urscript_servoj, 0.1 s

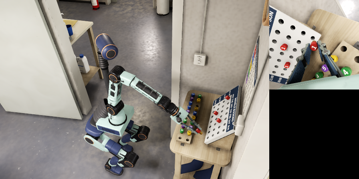R joints 13 8 4 107 21 17 19, 655 -62 883, 76 0 -65, -46 -71 -54, 24. Torso joints 53. Base. Camera 748 -1003 2115, -34 65 -68, 92 38 -10
servoj([0.2213, 0.1420, 0.0778, 1.8594, 0.3591, 0.3002, 0.3330])
rq_move(211)
set_torso([0.053])
set_base([0.000, 0.000, 0.0000])

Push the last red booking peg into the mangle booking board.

servoj([0.4271, 0.1781, 0.3081, 1.9222, 0.6382, 0.1219, 0.0312])
rq_move(254)
